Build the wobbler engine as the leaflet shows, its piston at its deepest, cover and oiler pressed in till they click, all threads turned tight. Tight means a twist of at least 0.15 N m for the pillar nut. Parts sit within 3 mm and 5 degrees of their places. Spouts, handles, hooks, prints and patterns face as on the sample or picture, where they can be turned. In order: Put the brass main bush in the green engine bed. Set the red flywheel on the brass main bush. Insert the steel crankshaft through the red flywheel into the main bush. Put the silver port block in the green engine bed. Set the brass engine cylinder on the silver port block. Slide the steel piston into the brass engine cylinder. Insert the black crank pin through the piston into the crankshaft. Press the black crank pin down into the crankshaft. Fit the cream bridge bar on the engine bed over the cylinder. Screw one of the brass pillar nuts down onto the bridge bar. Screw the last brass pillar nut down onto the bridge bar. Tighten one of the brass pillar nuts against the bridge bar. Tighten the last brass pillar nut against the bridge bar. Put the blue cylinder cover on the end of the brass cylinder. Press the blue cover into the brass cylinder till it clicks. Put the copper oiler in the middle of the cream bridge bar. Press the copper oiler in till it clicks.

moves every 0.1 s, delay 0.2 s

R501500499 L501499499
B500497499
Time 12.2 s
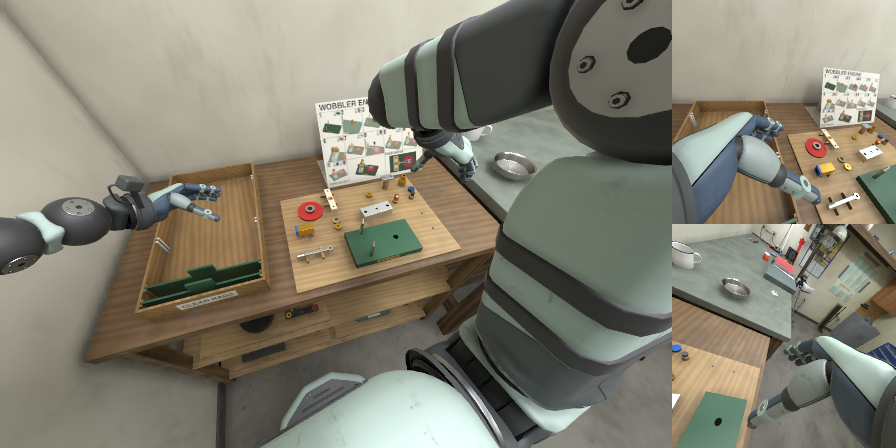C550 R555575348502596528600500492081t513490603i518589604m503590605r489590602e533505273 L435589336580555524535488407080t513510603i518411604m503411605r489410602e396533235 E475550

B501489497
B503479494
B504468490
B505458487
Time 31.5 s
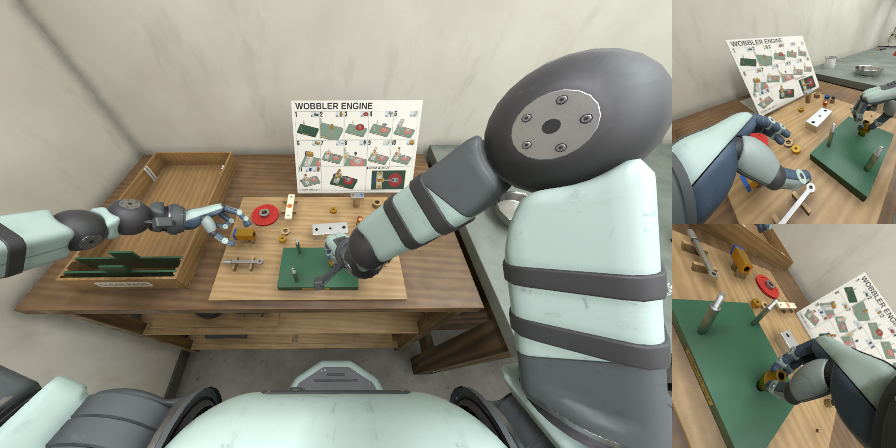C553 R499632320495600504464494593010t513526605i520549605m505549605r492536548e541524287 L440615330567571477467500406050t513492605i520430606m505430605r492466556e385544258 E500553

R501504499500500501500
R501508499
R501509499501500501500
R501508499
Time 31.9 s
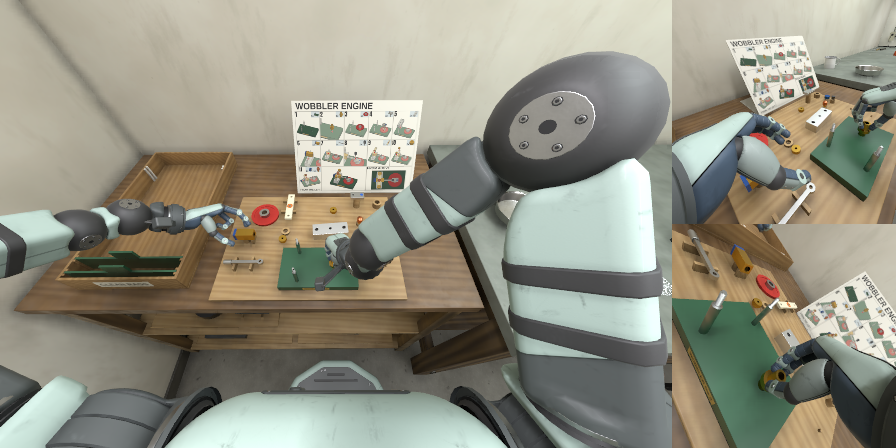C553 R500633320493600504464494593010t513526605i520549605m505549605r492536548e542524288 L440615330567571477467500406050t513492605i520430606m505430605r492466556e386544259 E500553

R501507499
R501507499499500500500
hold
hold
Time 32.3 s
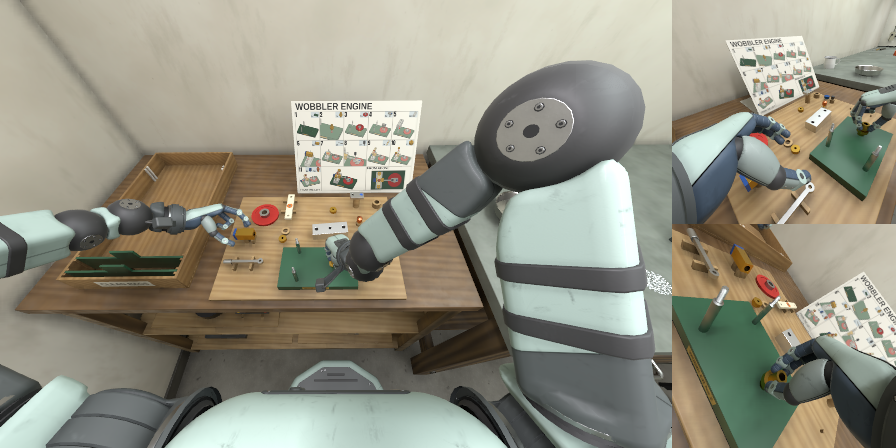C553 R499634321493600505464492593010t513525605i520548605m505548604r492536548e541526290 L439616330567571477467500406050t513492605i520430606m505430605r492466556e385544260 E500553

R501509498m500498500
R501512499
R501513499500500500500
R501514499
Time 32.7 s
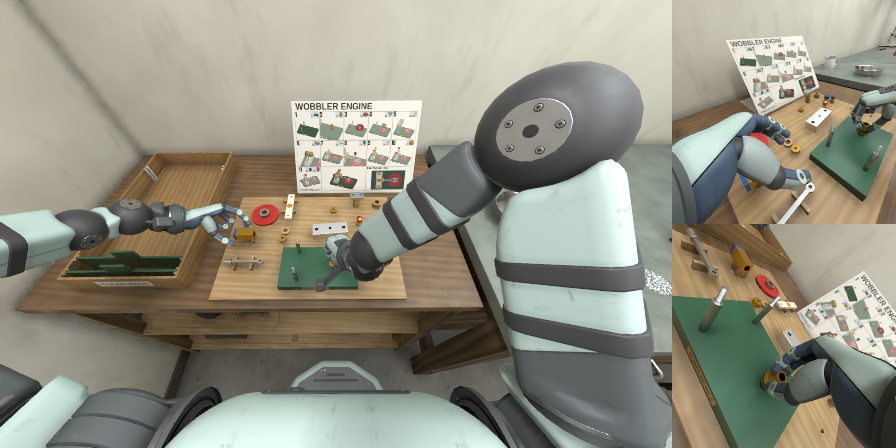C553 R499634321492600505464493593010t513525605i520547605m505548604r492536548e541526290 L439616330567571477467500406050t513492605i520430606m505430605r492466556e385544260 E500553

R501515499
R501515499499500500500
hold
hold
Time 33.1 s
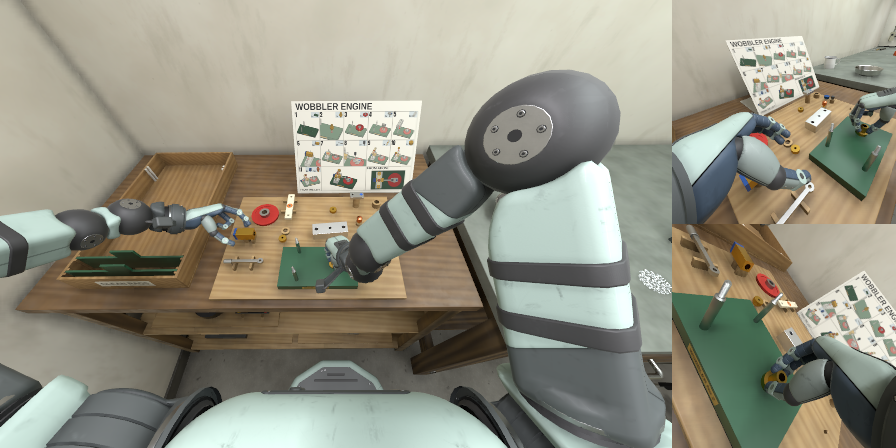C553 R499636322492599506465492593010t513525605i520547605m505547604r492536548e540528292 L439616330567571477467500406050t513492605i520430606m505430605r492466556e385544260 E500553

R502511498
hold
hold
R501512500497500499500
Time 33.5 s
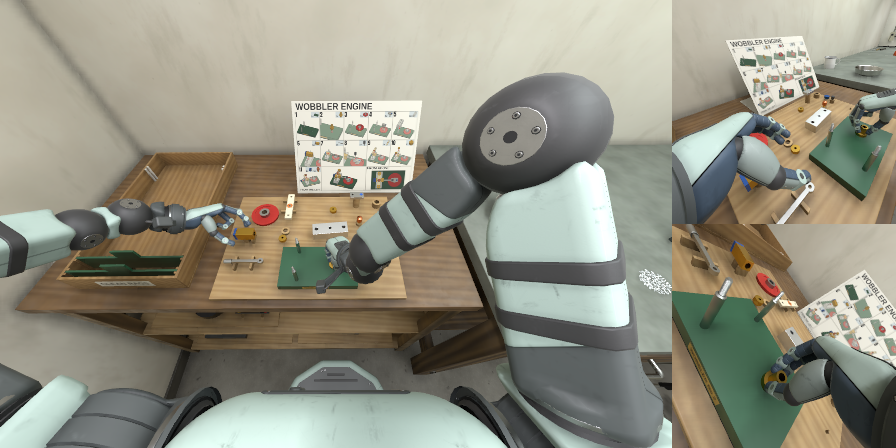C553 R499636322491599506465491593010t513525605i520547605m505547604r492536548e540528292 L439616330567571477467500406050t513492605i520430606m505430605r492466556e385544260 E500553

R500513501496500499500
R500513500
hold
hold
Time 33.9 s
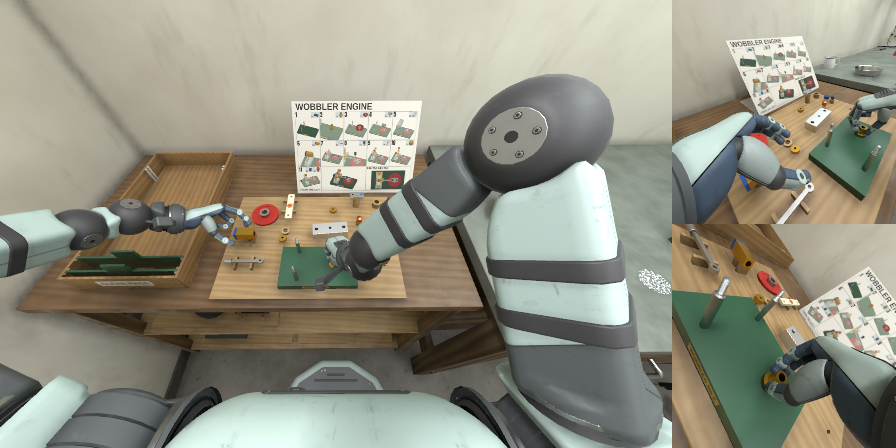C553 R499637323492600503465494593010t513524605i520547605m505547604r492536548e540529293 L439615330567571477467500406050t513492605i520430606m505430605r492466556e385544260 E500553

R501506499t501512497i499498499m500498500 L500502506500500502500t500499500i500501500m500501500
R501501499500500500500i499497499m500497499 L501503512501500505500t500496500i500502500m500502500r500500499
R501500500t500504499i500499499m500498499 L502505522503500509500t501487499i500506500m500506499r500500498
Rt500499500i501500500m500500499 L503507529505500512500t500498500i500501500m500501500r500500499
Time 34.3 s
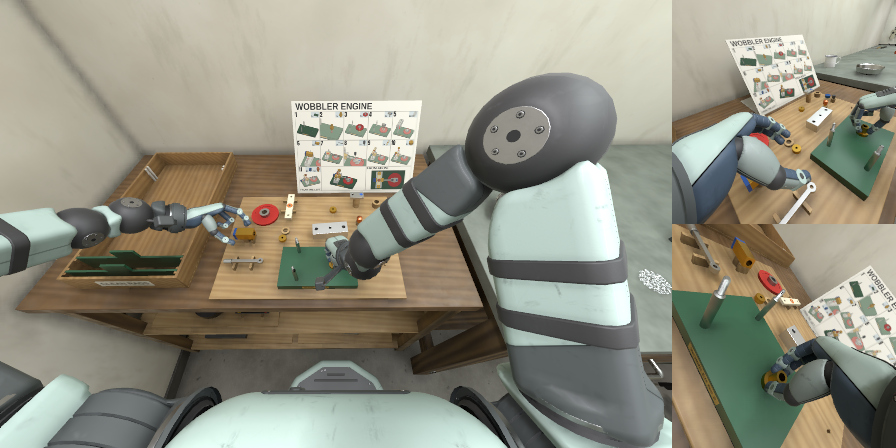C553 R499637322493600503465495593010t513525605i519547605m505548604r492536548e541528293 L439616332565572477467500406049t513492605i520430606m505430605r492466556e386544261 E500553

Rt500499500i500501500m500501500 L503509533506500514500t500503500m500499500r500500501
Rt500499500i500501500 L503509534506500516500r500500501
Rt500499500i500502500m500502500 L503509534506500517500
R501500498t500497500i500504500m500503500 L503508533506499517500
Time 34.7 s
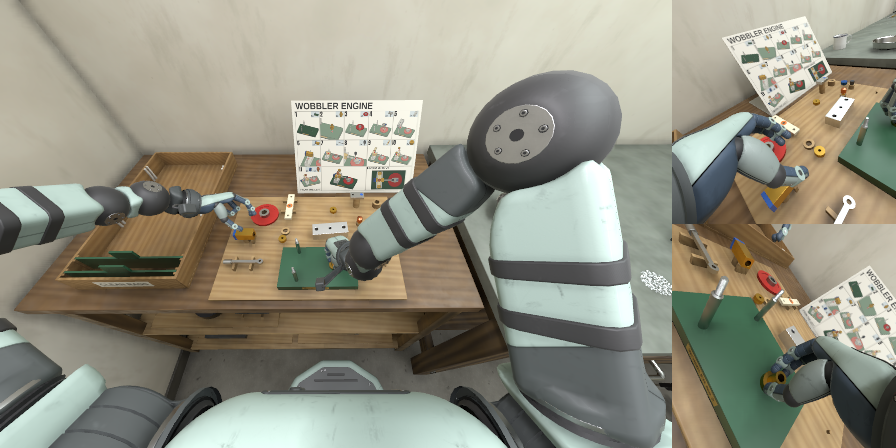C553 R499636321492600503465494594013t513523605i520547605m505548604r492536548e541528291 L440620344551584482467500406044t513488605i520432606m505432605r492466555e393540270 E500553

R501495498t500493500i500509501m500509501r500499502 L503508531506499517500
R501489498500500501500t499498500i500505501m500504501r500499503 L503509529506500517500
R504482499499500503500t499498500i500506501m500506501r500499504 L502511526506500516500
R509477500498500507500t500496500i500507500m500507501r500499504 L502513523506500516500
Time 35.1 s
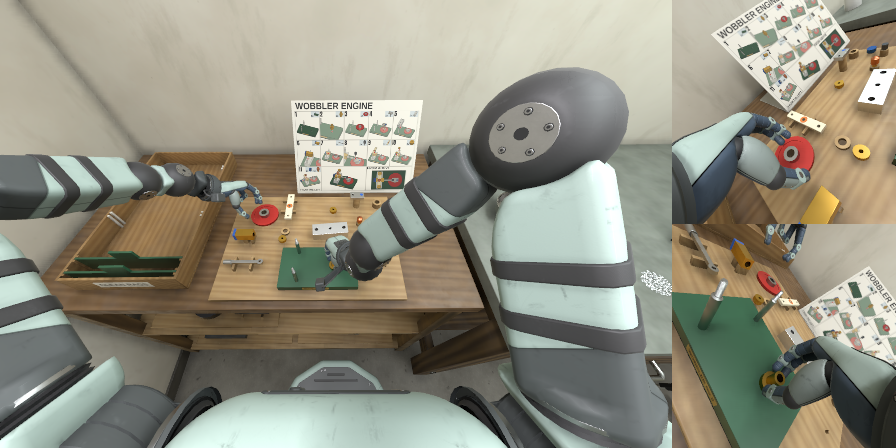C553 R499636321492600503465494594020t513520605i520552605m505552604r492536549e541527290 L440624357531594489467499406046t513490605i520431606m505431605r492466555e405537281 E500553

R517477502495500512500t500493500i500510500m501510501r500499503 L503517519506500516500
R525481504493499515500t500492500i500510500m501510500r500499503 L504518513506500514500
R531485506493499517500t500495500 L502515507504499509500
R533488506493499517500t500498500 L500509501
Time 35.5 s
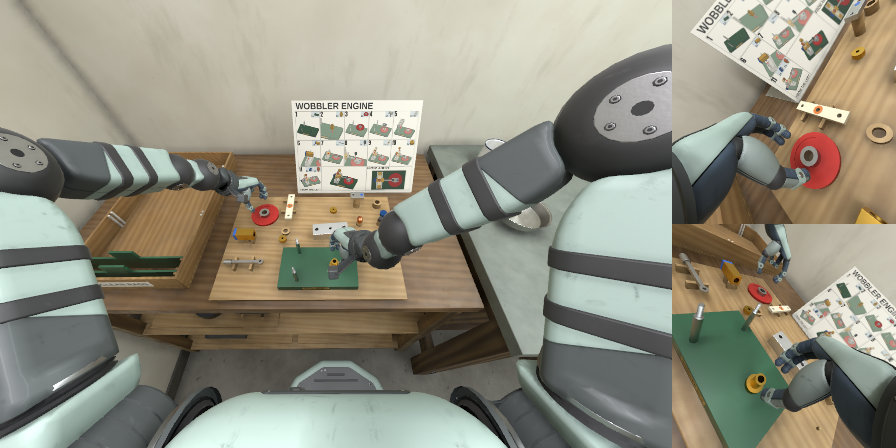C553 R502627321482598499466495594033t513515605i520561605m505561605r492534554e556523288 L440630368508600497466500406046t513490605i520431606m505431605r492466555e418538291 E500553

R534489506492499517500 L499505498
R535490507492499517500 L499501498500500500500
R538490508492500518500
R539490508492500517500
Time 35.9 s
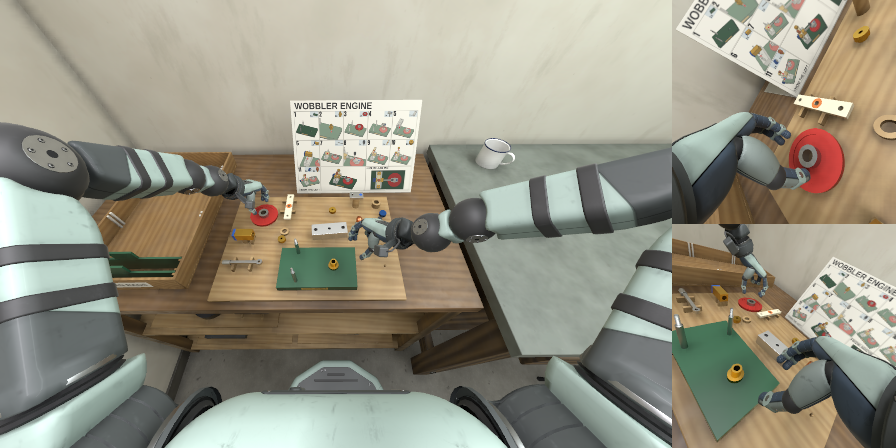C553 R516621324456589486465497594045t513510605i520567606m506567605r492534555e587530284 L440635370500600500467500406046t513490605i520431606m505431605r492466555e420539293 E500553

R537490508493499515500
R531490506495499512500
R521493503497500507500
R510496501498500503500
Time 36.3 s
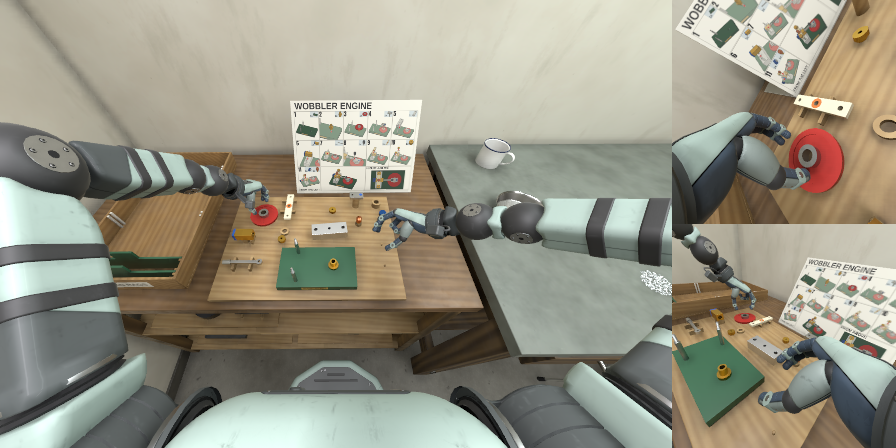C553 R530616328436574477464499593045t513510605i520567606m506567605r492534555e607541273 L439635370500600500467500406046t513490605i520431606m505431605r492466555e420540294 E500553

R503498500
hold
R500499499500500500500
hold
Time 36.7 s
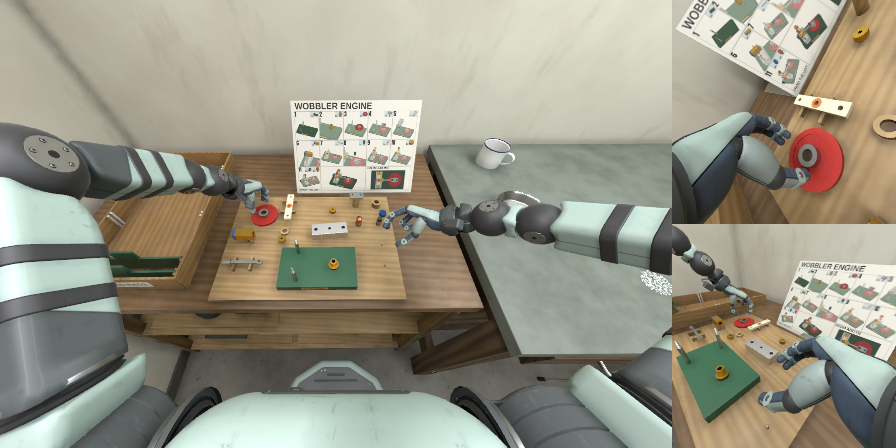C553 R535614329433570475464499593045t513510605i520567606m506567605r492534555e612544270 L440635370500600500467500406046t513490605i520431606m505431605r492466555e420540294 E500553

hold
R499500499
hold
L499500499
hold
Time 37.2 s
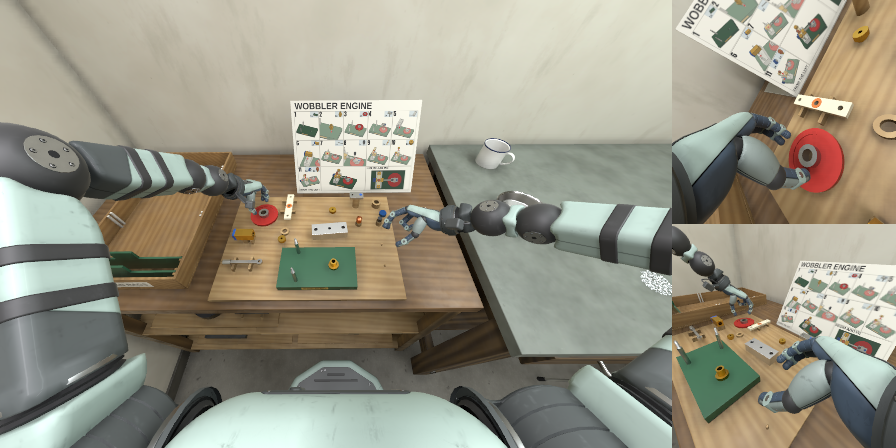C553 R535615329433570475464499593045t513510605i520567606m506567605r492534555e612544270 L440635370500600500467500406046t513490605i520431606m505431605r492466555e420540294 E500553

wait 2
L501504498
L502510498500500499500t500497500i500502500m500502500
L502515498i500501500m500501500
L501516499t500490499i500504499m500504499r500500499
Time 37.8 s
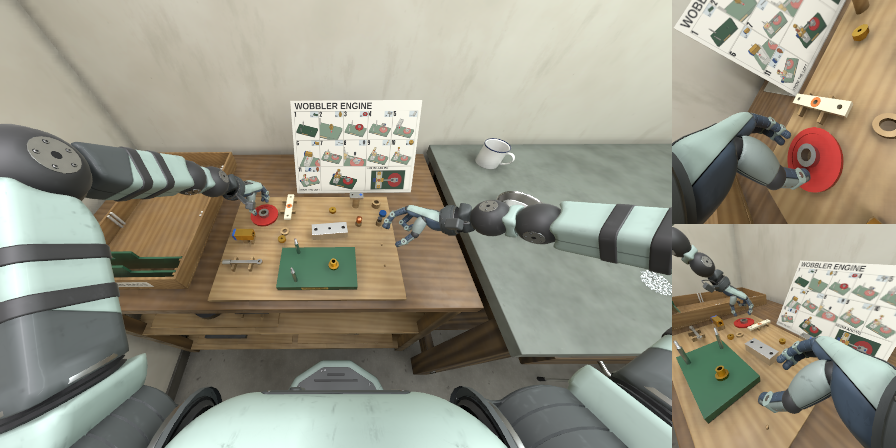C553 R535615329433570475464499593045t513510605i520567606m506567605r492534555e612544270 L440636370500600500467500406046t513490605i520432606m505431605r492466555e420540294 E500553

L501512499t500498500i500502500m500502500r500500501
L501508498t500493499i500504499m500504499r500500499
L500503498t500503500i500500501m500500501r500500501
Li500499500
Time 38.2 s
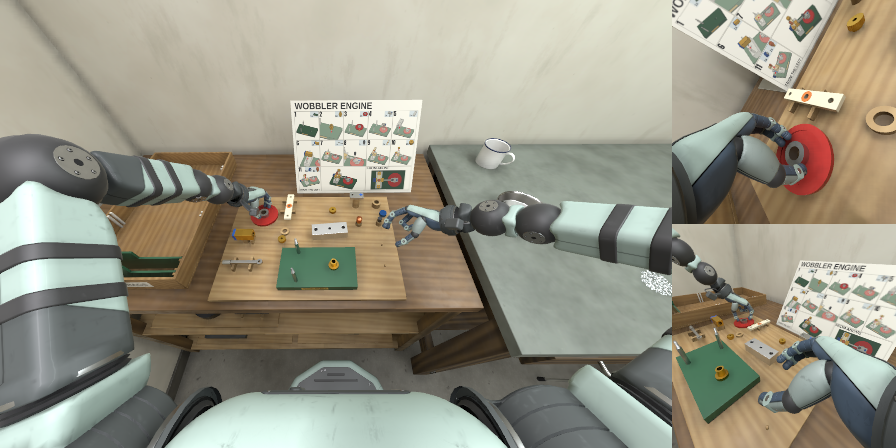C553 R535615329433570475464499593045t513510605i520567606m506567605r492534555e612544270 L440642369501600500467500406037t513484604i520435605m505435605r492466556e421544296 E500553

Li500499500
Lt500496500i500504500m500503500
Li500505500m500505500
Li500505500m500505500r500500499
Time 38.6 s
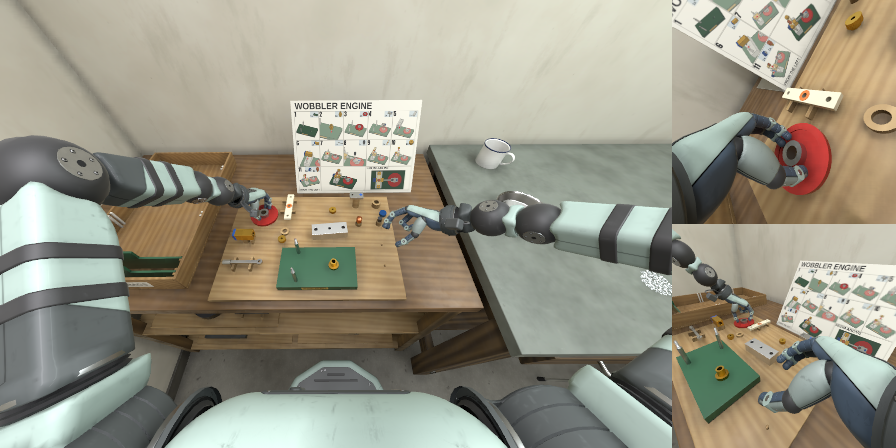C553 R535615329433570475464499593045t513510605i520567606m506567605r492534555e612544270 L440643369501600500467500406039t513486604i520435605m505435606r492466556e420545296 E500553

Lt500496500i500505500m500505500
Li500505500m500505500
Lt500501500i500501500m500506500
Lt500501500i500501500m500501500
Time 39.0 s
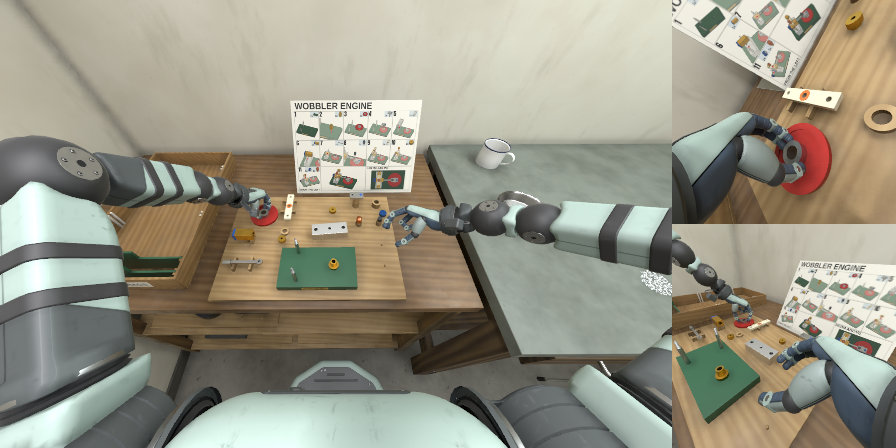C553 R535615329433570475464499593045t513510605i520567606m506567605r492534555e612544270 L440643369501600500467500406029t513482604i520440605m505440605r492466555e420545296 E500553

Lt500492499i499505499m500503499
Lt501485497i499508498m500506497r500500497
Lt501487497
Lt501486497i499508498m500507497
Lr500500498
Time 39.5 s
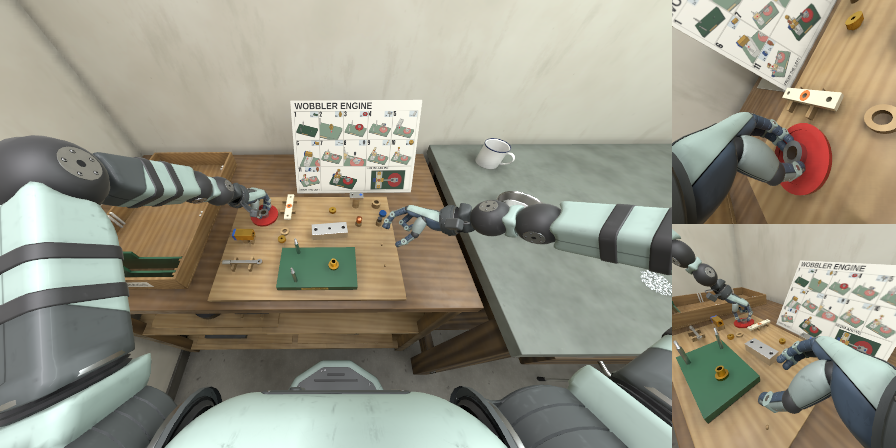C553 R535615329433570475464499593045t513510605i520567606m506567605r492534555e612544270 L440643369501600500467500406025t513480604i520442605m505443605r492466554e420545296 E500553

Lr500500498
Lr500500498
hold
Lr500500498
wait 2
L501492498r500499498
L503484496
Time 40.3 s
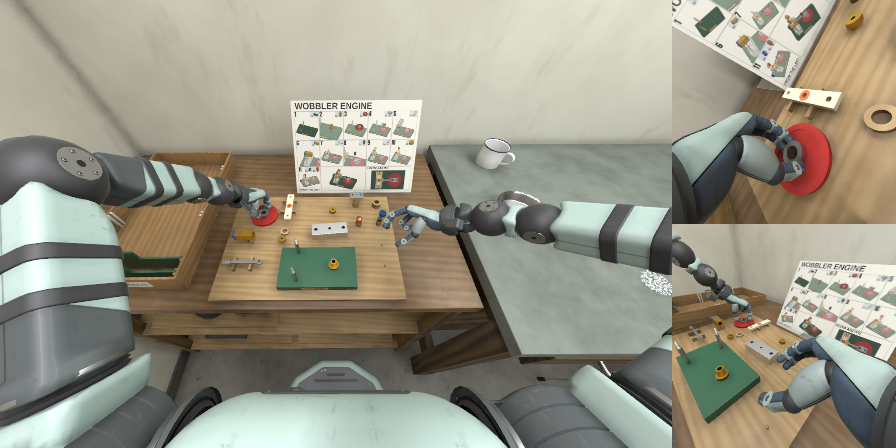C553 R535615329433570475464499593045t513510605i520567606m506567605r492534555e612544270 L440643369501600500467500406025t513480604i520442605m505443605r492466549e420545296 E500553

L511473489t501485496i499509498
L521465481t501483495i499510497m500508497r500499499e504472485
L529463474t502481494i499511497
L534465470500501500500t502480494m499509497r500499500
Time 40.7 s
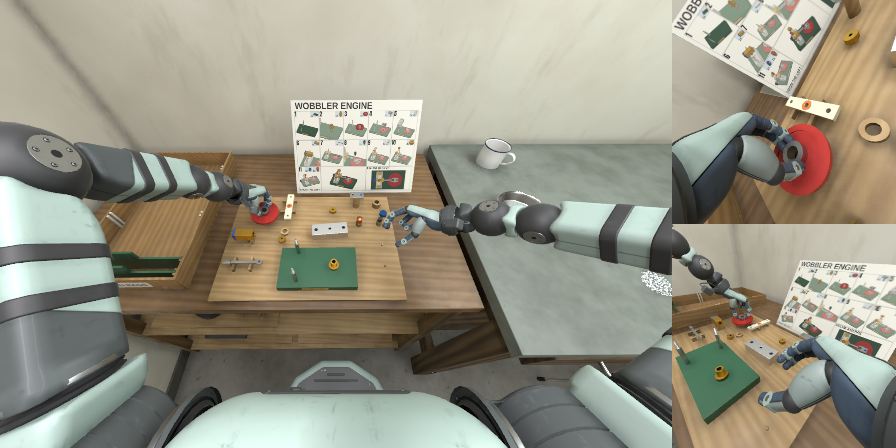C553 R535615328433570475464499593045t513510605i520567606m506567605r492534555e612544269 L444636366501600499467500406025t513480604i520442605m505443605r492465547e421539293 E500553

L536469468500501500500
L536472468
L537474467
L538476466501500500500
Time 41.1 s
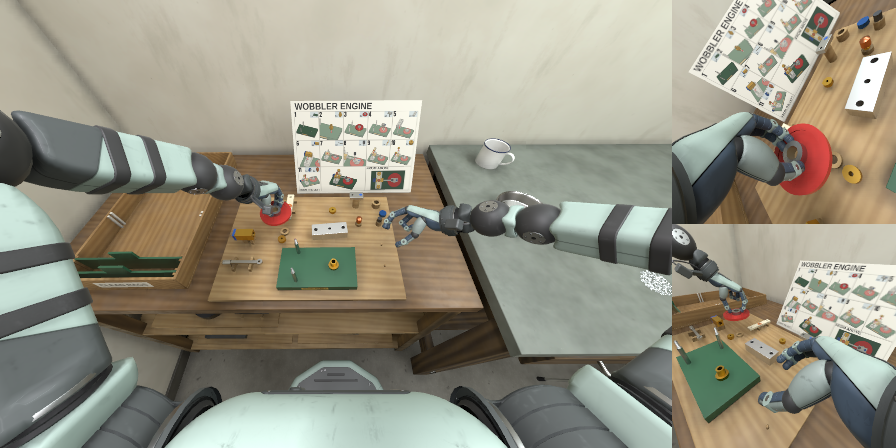C553 R535615329433570475464499593045t513510605i520567606m506567605r492534555e612544270 L458622354501600500467500406024t512480604i520442605m505444605r492464547e425526285 E500553

L539480465
L540483464
L541488464
L540495464500500500500
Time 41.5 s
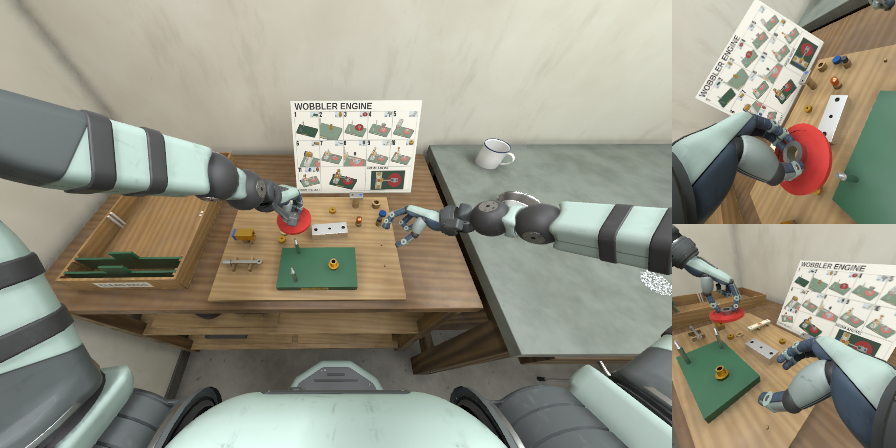C553 R535615329433570475464499593045t513510605i520567606m506567605r492534555e612544270 L475613340501600501467501406024t513480604i520442605m504444605r492464547e434515276 E500553

L538507465
L534518469
L525529478500501500500
L515535487
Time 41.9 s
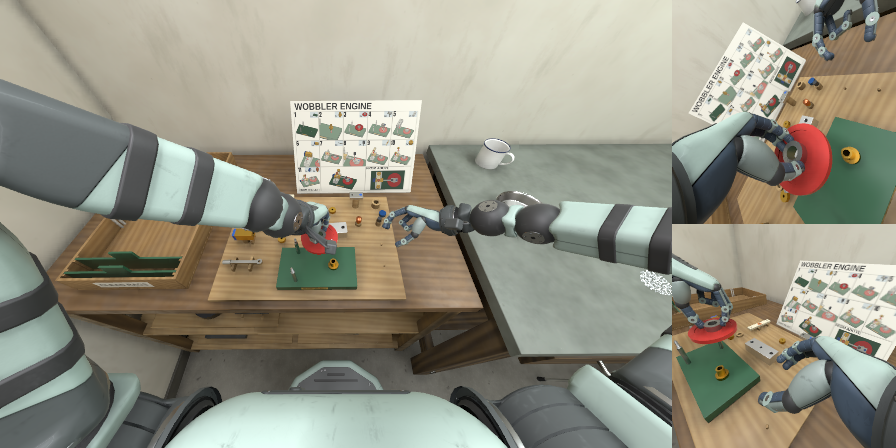C553 R535615329433570475464499593045t513510605i520567606m506567605r492534555e612544270 L492614325501600501467501406024t513480604i520442605m504444605r492464547e448510270 E500553

L506530493
L501518497
L499507498
hold
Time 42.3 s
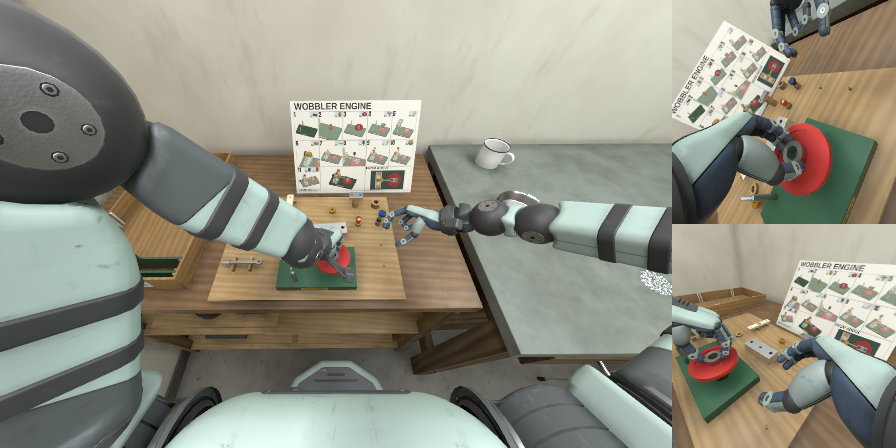C553 R535615329433570475464499593045t513510605i520567606m506567605r492534555e611544270 L498626320501600500466501406024t513480604i520442605m504444605r492464547e461516277 E500553

hold
hold
hold
hold
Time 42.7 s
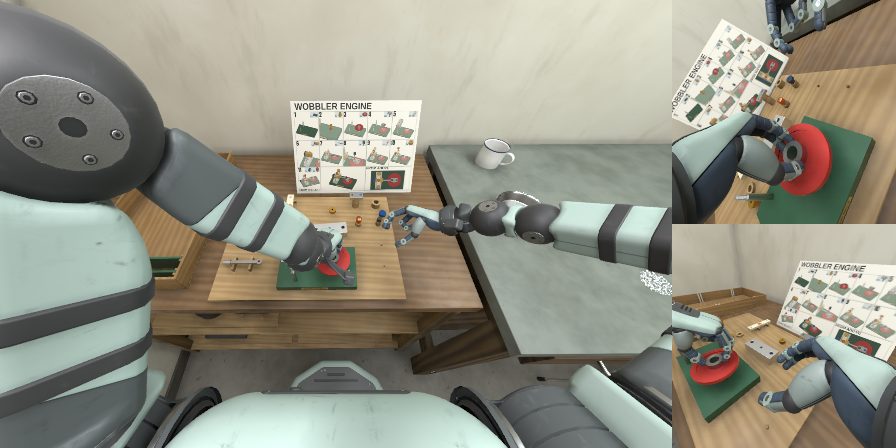C553 R535615329433570475464499593045t513510605i520567606m506567605r492534555e611544270 L499628320501600500466501406024t513480604i520442605m504444605r492464547e463517278 E500553

L498499499
L498499499501500500500
hold
hold
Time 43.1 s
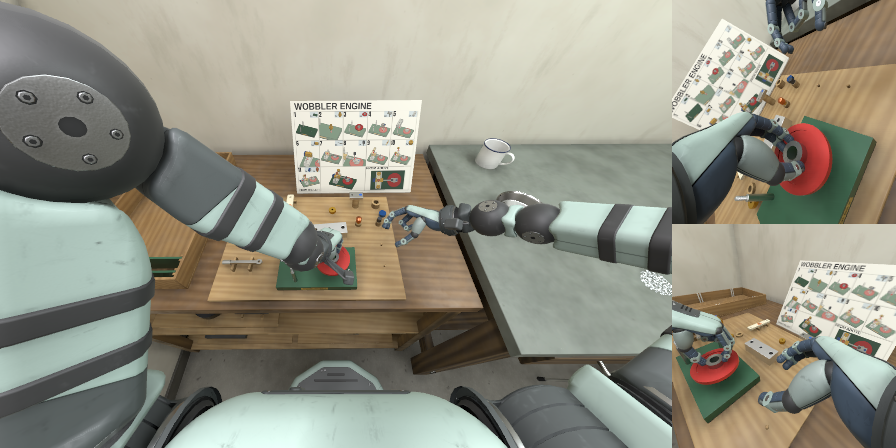C553 R535615329433570475464499593045t513510605i520567606m506567605r492534555e611544270 L498629320501600500466501406024t513480604i520442605m504444605r492464547e463517278 E500553

L499501500499499499500
L499503500498499498500
L500503500497500497500
L500502500
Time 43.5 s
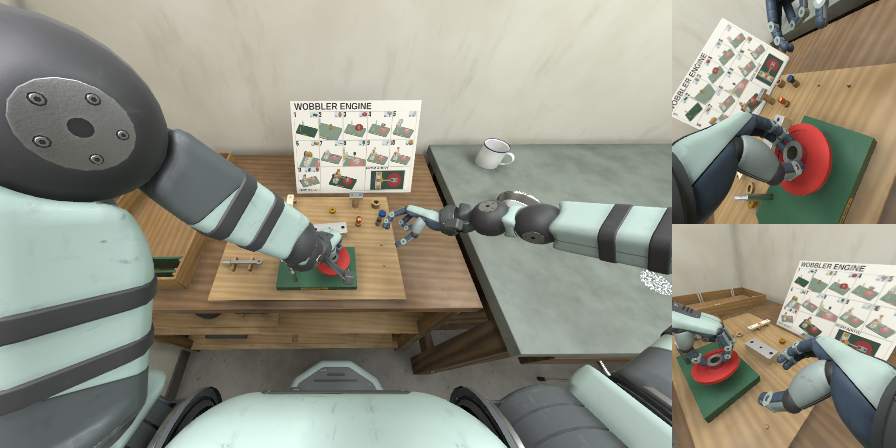C553 R535615329433570475464499593045t513510605i520567606m506567605r492534555e611544270 L498629321502600500466501406024t513480604i520442605m504444605r492464547e463518279 E500553

L499501500499500499500
hold
hold
hold
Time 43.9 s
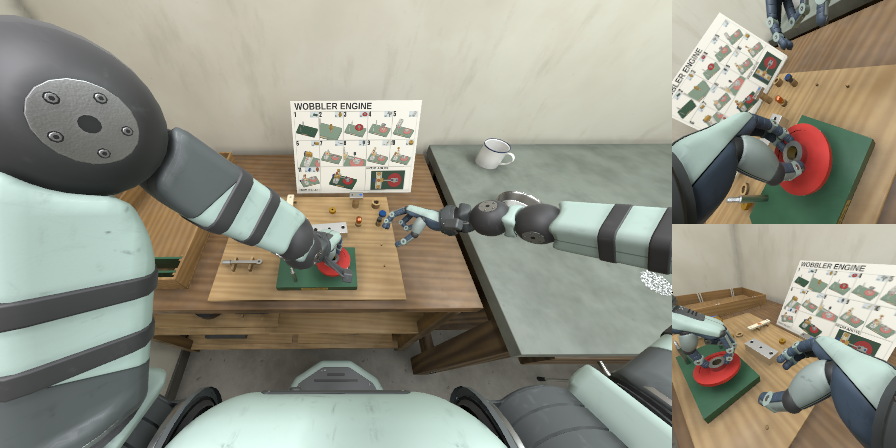C553 R535615329433570475464499593045t513510605i520567606m506567605r492534555e612544270 L499631321504600497466499406024t513480604i520442605m504444605r492464547e461519281 E500553

hold
L499501499500500499500
L499503498
L499503498
L499502498
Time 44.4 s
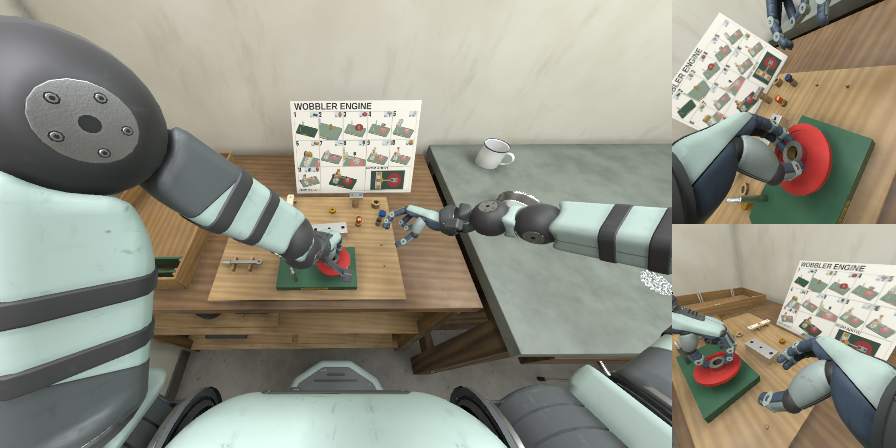C553 R535615329433570475464499593045t513510605i520567606m506567605r492534555e611544270 L499631321505600497466499406024t513480604i520442605m504444605r492464547e460520282 E500553

L499501499m501508498
hold
hold
hold
